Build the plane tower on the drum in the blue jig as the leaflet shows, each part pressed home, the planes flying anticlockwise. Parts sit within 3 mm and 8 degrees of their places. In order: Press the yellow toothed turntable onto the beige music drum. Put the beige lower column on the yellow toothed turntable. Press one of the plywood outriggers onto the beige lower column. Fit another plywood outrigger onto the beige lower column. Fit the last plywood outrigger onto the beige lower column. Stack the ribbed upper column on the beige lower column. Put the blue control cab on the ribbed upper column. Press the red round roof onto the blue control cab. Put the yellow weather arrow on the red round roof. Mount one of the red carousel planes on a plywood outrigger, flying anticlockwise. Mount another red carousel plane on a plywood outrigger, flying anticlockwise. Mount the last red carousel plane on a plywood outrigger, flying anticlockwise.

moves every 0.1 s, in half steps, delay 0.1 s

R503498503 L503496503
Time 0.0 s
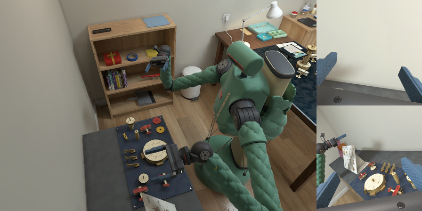C545 R487699524469507405409528532110e518810621 L484688354403507478477498597110e621765321

R503494503 L503494503
R501490502e500496496 L503488503e500490500
R501482502e500488496 L503482501e500482500
R503474503e503480497 L503474501e500474500
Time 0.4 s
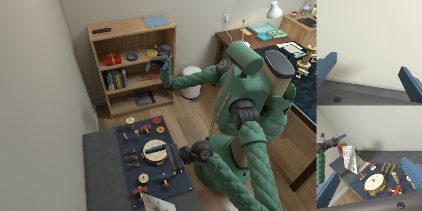C545 R487698523469507405409528532110e517809621 L484687354403507477477498597110e621765321

R503468503e501474497 L503466503e500466500
R503460503e501466497 L503458503e499458498
R503454503e499460496 L501454504e499452498
R503446501e497452497 L501446502e499446498
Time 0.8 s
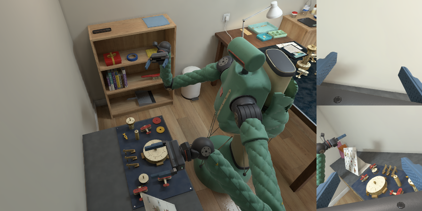C545 R487691524469507405409528532110e518803621 L484680354403507477477498597110e621759321

R501440502e494446496 L503438501e497440497
R501444504e497450497 L503442503e499444498
R503448503e499456496 L503446503e499446498
R503454503e501460497 L503452503e499450498
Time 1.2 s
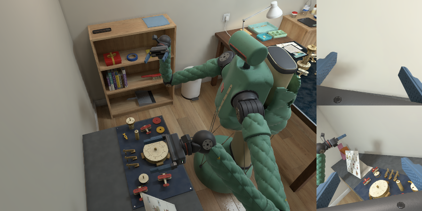C545 R487679524469507405409528532110e516792621 L484669354403507478477498597110e620748321

R503456501e503462497 L503454503e500454500
R501454502e501460497 L503452503e500452500
R501454502e500460496 L503452503e500452500
R503454503e500460496 L503452503e499452498
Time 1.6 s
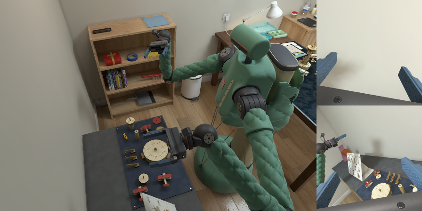C545 R487670523469507405409528532110e516783621 L484660354403507477477498597110e621738321

R503454503e500460496 L501452502e500452500
R503452503e500458496 L503452501e499452498
R503454503e501460497 L503454503e500452500
R503454503e503460497 L503454503e500452500
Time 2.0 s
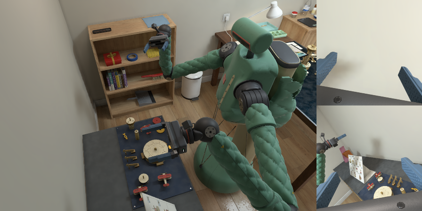C545 R487661524469507405409528532110e516774621 L484651354403507477477498597110e621729321

R503454503e503460497 L503452503e500452500
R501450504e500456496 L503448503e499448498
R503448503e499454496 L503446503e499444498
R503452503e500458496 L503450503e499450498
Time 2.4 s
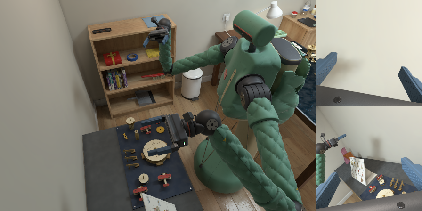C545 R487650524469507405409528532110e517762621 L484640354403507477477498597110e621717321

R503452501e500458496 L503450503e499450498
R501450502e500456496 L503450503e499448498
R503450503e500456496 L503450503e499448498
R503452503e500458496 L503450503e499450498
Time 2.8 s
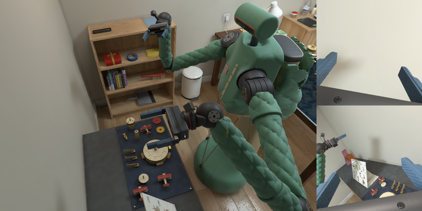C545 R487642523469507405409528532110e516755621 L484632354403507477477498597110e621710321

R503452503e500458496 L503448503e499448498
R503452503e501458497 L503450503e499448498
R503452503e500458496 L503450503e499448498
R503454503e500458496 L503452503e499450498
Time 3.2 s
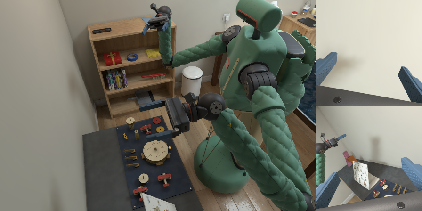C545 R487633523469507405409528532110e517746621 L484622354403507477477498597110e621701321

R501454504e500460496 L503452503e499452498
R501454504e500460496 L503454503e499452498
R503452503e500458496 L503452503e499450498
R503452503e500458496 L503452503e499450498
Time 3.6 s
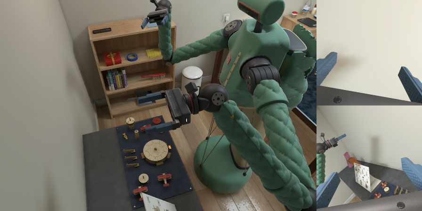C545 R487624524469507405409528532110e517737621 L484613354403507477477498597110e621692321

R503454503e500460496 L503452503e499450498
R503456503e502462495 L503454503e499452498
R503462503e507468495 L503462503e500458500
R503470503e507474497 L503470503e503466501
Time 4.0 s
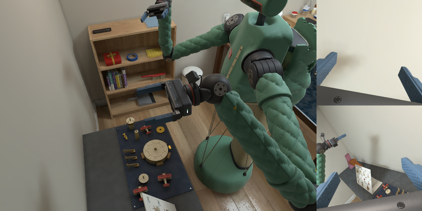C545 R487615524469507405409528532110e517728621 L484604354403507477477498597110e621683321

R503478503e505484496 L503476503e500474500
R503486503e500492496 L503484501e499482498
hold
hold
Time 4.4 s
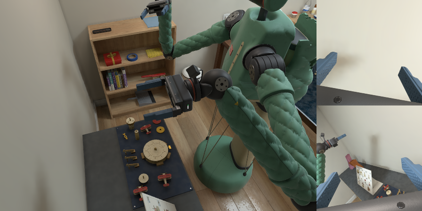C545 R487612524469507405409528532110e518723621 L484601354403507478477498597110e621679321

hold
L504494505
hold
R503500501 L504500505
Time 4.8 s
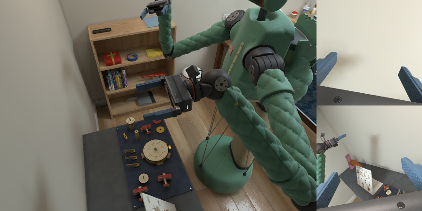C545 R487612523469507405409528532110e518723621 L484601354403507478477498597110e621679321

R500510494501504497500 L505512507501500497500
R495528482503508492496 L505530513505500492496
R491552467508514486500 L509556522507500484500
R488576453512518480491 L512584532510502477495
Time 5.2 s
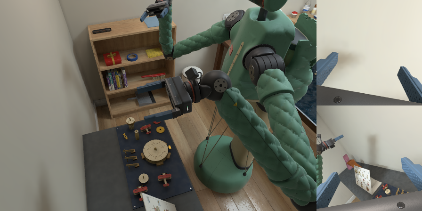C545 R486616521465510407412530536110e518724621 L484606356403511478477496597106e621680321

R484596442514522475500e510528477 L513606538513502472500
R482606436518524474496e507526467 L514618542512502470495
R482612432522524474500e500518466 L515628545510502466500
R483610434527524475496e491508467 L517626545510502466496
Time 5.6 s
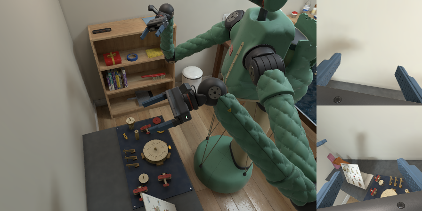C545 R482636508454527415425539553097e520729617 L486629363407532480477493597097e624685323

R484614436529522474500e487502460 L517624545510502464500
R484612437531520475495e483498457 L517622545510502464495
R484612437534518478500e479494452 L518624547507504463500
R484612437537518479496 L518626547507504463496
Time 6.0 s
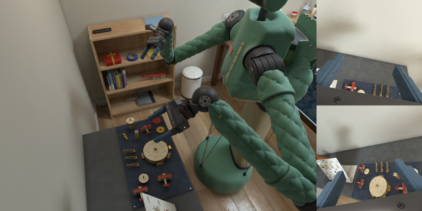C545 R478660494450552431441538571088e519730610 L489655372418555485477492597088e627688323

R484612437540516480500e467476453 L519624544505504464500
R488608436540514482495e447430484 L519622544503504464495
R488606440541512484500e433398498 L521620543503506463500
R487604445542512486497e426378497 L521616543501506463497
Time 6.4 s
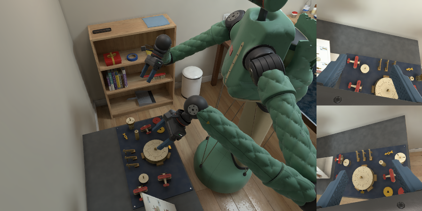C545 R475684479452575454454523586079e512724603 L492682380435575489477495597079e628684323

R490592452538508487500e435390476 L519600538501504470500
R491570461532506490500e448410466 L516580530501504474500
R496548474523502493500e467442465 L514554520500504483500
R499526485514500497500e479460478 L511528513498502490500
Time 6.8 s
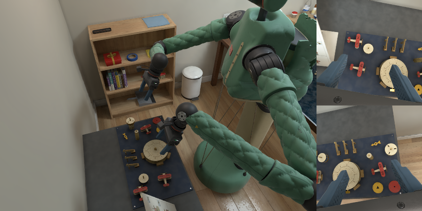C545 R472703470456587478461503592076e499702600 L495702387451587491480499598076e624673320

R503508497e489480489 L507508508
L504498505
hold
hold
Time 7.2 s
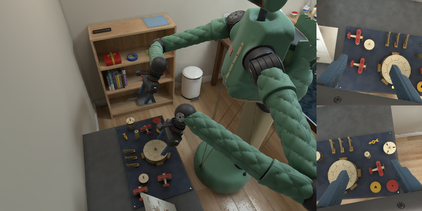C545 R472705469457588482461500592076e496697598 L496705388453588490480500598076e623670319

hold
hold
R503494501 L503494503
L504492505
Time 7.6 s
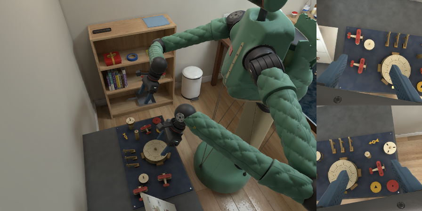C545 R472705468457588481461500592076e496697598 L496705388454588490480500598076e623670319

hold
R503496503
hold
L503496501
hold
L498494501501500502500
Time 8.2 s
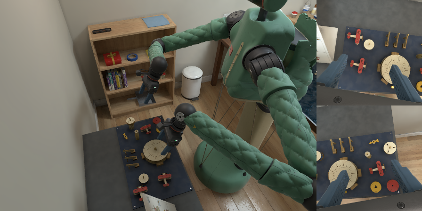C545 R472705468457588481460500592076e496697598 L496705388453588490480500598076e623670319

L491492499502498506500
L483488496502494510500
L476484494501492515500
L470480494501492519500
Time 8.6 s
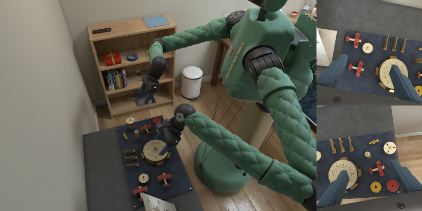C545 R472705468457588481460500592076e496697598 L493703387450586490478498598076e623670319

L463476493503492525500
L458470492504490528500
L453466490505488530500
L447458490507490534500e487498501
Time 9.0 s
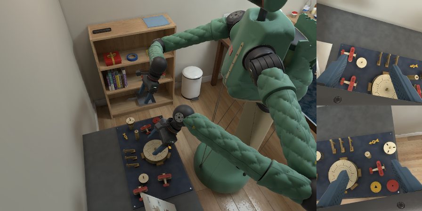C545 R472705468457588481461500592076e496697598 L485699385436576488472491596076e622671319

L445452491507490536500e485504501
L444446494509492539500e487504501
L447442495510494543500e491498499
L448436499511496545500e489500500
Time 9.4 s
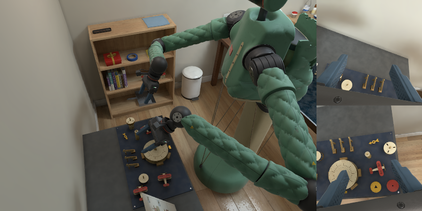C545 R472705468457588481461500592076e496696598 L473690383420558487470478593076e620672320

L449430502511500545500e485504501
L452424508512504547500e485504501
L456422513512506547500e482510503
L463422521512512547500e482508503
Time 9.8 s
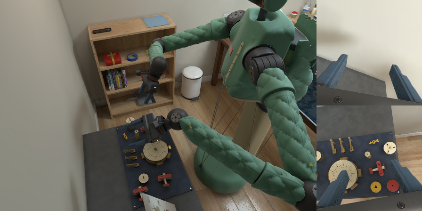C545 R472705468457588481461500592076e496696598 L460674384404527492482460590076e618675320

L468422529511516545500e480512503
L474424538508522544500e478516504
L481430544506526538500e476518505
L488438552505530535500e476522505
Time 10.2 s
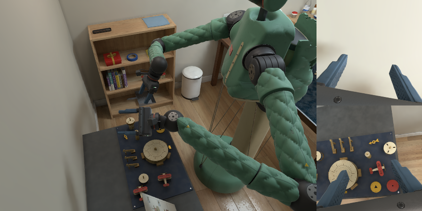C545 R472705468457588481461500592076e496696598 L454660390400501505504453588076e615675320

L494446558503532531500e474522506
L501458564499536526500e473524508
L504470567495538519500e471526509
L508484570492540514500e469528510
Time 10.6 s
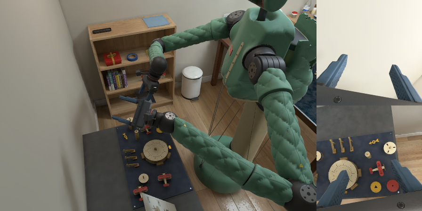C545 R472705468457588481461500592076e496696598 L452651402406481528534455583076e611677321

L508498570490538508500e467526509
L507514568485538501500e465522509
L507526564481536495500e467520509
L505540558477532490500e464524512
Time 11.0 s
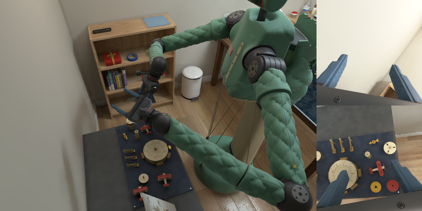C545 R472705468457588481461500592076e496697598 L453652416418481554557464574076e606679322

L504548550475528486500e464526512
L500558539473522480500e465520509
L496564529472516477500e463520510
L492568518469510475500e460522513
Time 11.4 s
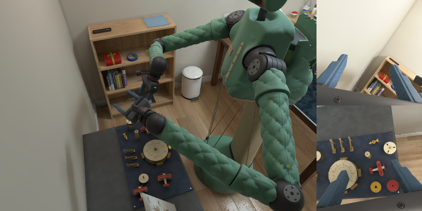C545 R472705468457588481461500592076e496696598 L453664425428501569566469569076e601680323

L490568506469506475500e462518513
L486568497468500474500e460516513
L484568487468494474500e463510510
L481560477469490475500e463510510
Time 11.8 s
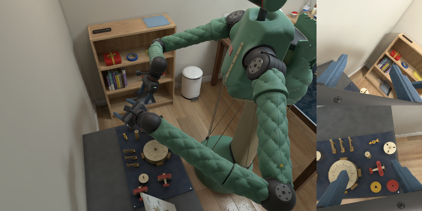C545 R472705468457588481461500592076e496696598 L450679425433528568562473573076e595681324

L480556469470486477500
L479550463472482478500
L480542459473480480500
L481534456476478483500
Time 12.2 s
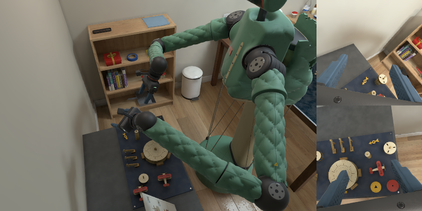C545 R472705468457588481461500592076e496696598 L445691418433551553550479584076e590680325

L480528454477478485500e469504510
L483522455479476489500e471500509
L483514457481478490500e473502508
L487512462484480493500e477504507
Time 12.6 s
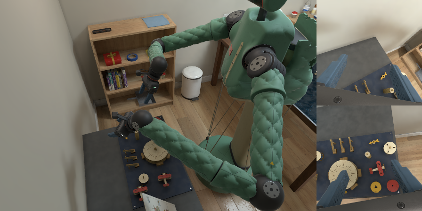C545 R472705468457588481461500592076e496696598 L440697409431565533535489593076e586679326

L488506464485482495500e476508509
L492502469488482496500e478506509
L493500475490484497500e479506508
L494498479491488499500
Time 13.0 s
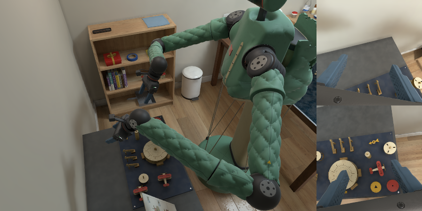C545 R472705468457588481461500592076e496696598 L438699401431570518522496597076e583678327

L497498486493492498500
L501498491
L501496497498496501500
hold
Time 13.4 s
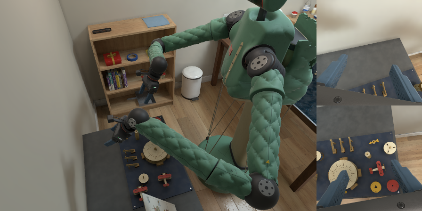C545 R472705468457588481460500592076e496696598 L437699398430571512517500599076e582678327

L503496503500500500500
hold
L503498503500500500496
R505506502 L507506502499498498500
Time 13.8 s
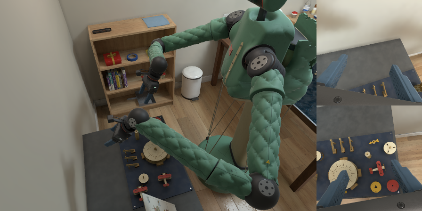C545 R472705468457588481460500592076e496696598 L437699398430571512517500599076e582678327

R510518503500496500500 L511520500499494496486
R519544505500492500500 L522548496498488490500
R528568506500486500497 L534576493498480484487
R536596510501482497500 L543604490498474479500
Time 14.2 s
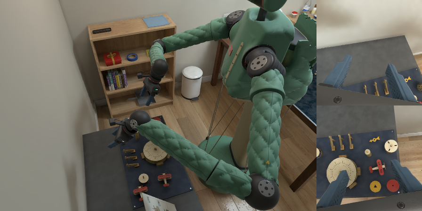C545 R474711469457588480457500590076e497699599 L439707397433574507511500599052e583679327

R540610510501480497500 L550620489500470477486e497532510
R547622510499478498500 L555630487501468474500e497532510
R547622510500476500500 L555628487503468473490
R545624511500476500500 L552622491503470473500
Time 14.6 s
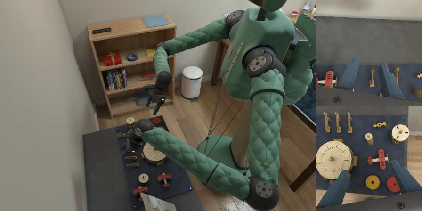C545 R482734470462589474444500583073e504709607 L449732394447584495489499599026e584683328

R544618509499478498500 L547604493504474477497
R542612509501478497500 L536580493502480482500
R538598509502480499500 L525552497502486489500
R528572506500486500500e520522512 L513524499
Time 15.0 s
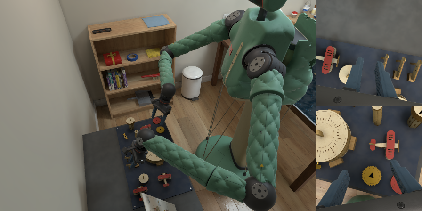C545 R491759472467589469432500573073e513720613 L457752392461591489473500596022e585690329

R519546505500492500500 L506506500501496497500
R512522504500496500500
hold
hold
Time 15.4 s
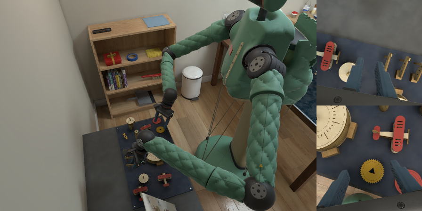C545 R494768472469589468428500569073e516724616 L458755392463592489470500595022e585691330

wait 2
L503496503
hold
R501496504 L503496503
hold
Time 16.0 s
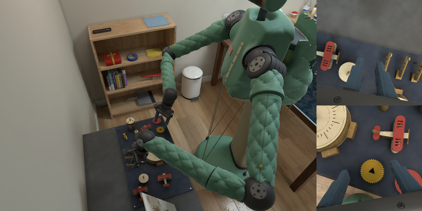C545 R494768472469589468428500569073e516724616 L458754392463592489470500595022e585691330

hold
hold
R502516499
R502534499
R500554500
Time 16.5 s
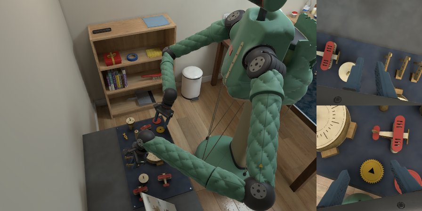C545 R494769472469589468428500569073e516724616 L459754392463592489470500595022e585691330

R501560502
R503548501
R503524501
R503508501
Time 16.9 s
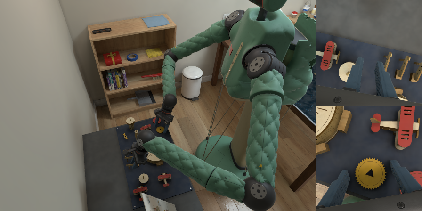C545 R494780472469590468428500569073e520729616 L459755392463592489470500595022e585691330

hold
hold
R501498502500498500460
R501498502500498500460
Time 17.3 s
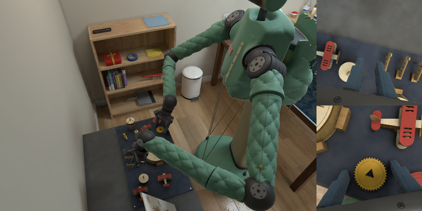C545 R494782472469589468428500569073e520729616 L459754392463592489470500595022e585691330

R501498502498500501460
R503496501498500501460
R503496503500500500490
R503496501500500500490
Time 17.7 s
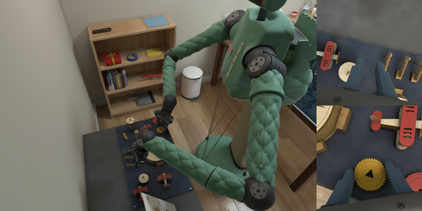C545 R494782472469589467427500568054e521729616 L459754392463592489470500595022e585691330

R503498501500500500490
hold
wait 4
R501488502
R501476497e486486491
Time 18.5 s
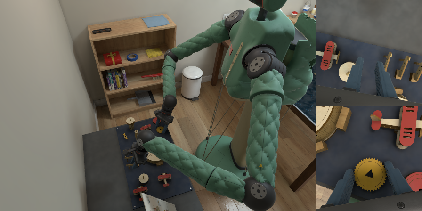C545 R494782472469589467427500569054e520729616 L459754392463592489470500595022e585691330

R499452487
R498434473
R493424449
R490428424
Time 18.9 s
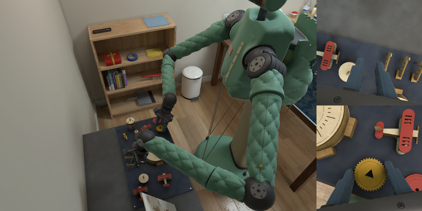C545 R493774469469589467427500569054e517726613 L459754392463592489470500595022e585691330

R485442401
R482462387e464488379
R482480381e473490375
R483490389e482494382
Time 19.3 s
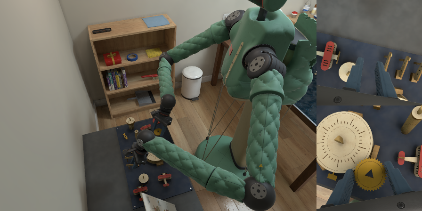C545 R490763450469590468427500569054e509723594 L459755392463592489470500595022e585691330

R488502408e494500402
R491512433e501504425
R495516465e505506457
R499516487
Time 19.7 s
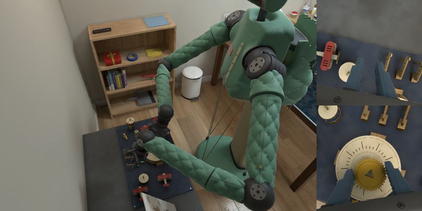C545 R486764429469590468427500569054e507723573 L458754392463592489470500595022e584691330

R502508499
hold
hold
hold
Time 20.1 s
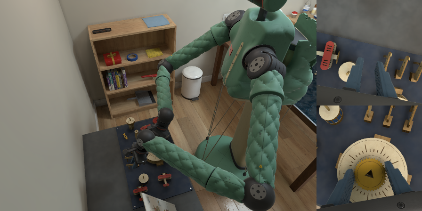C545 R486766428469589467427500569054e508723572 L459754392463592489470500595022e584691330

R502500499 L503496501
R502504499
R501506502
R501506504
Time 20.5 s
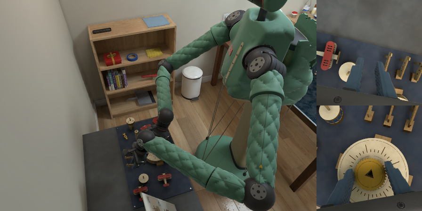C545 R486766428469589467427500569054e508724572 L459754392463592489470500595022e585691330

R501506502
R503508501
R503508501
R503508501
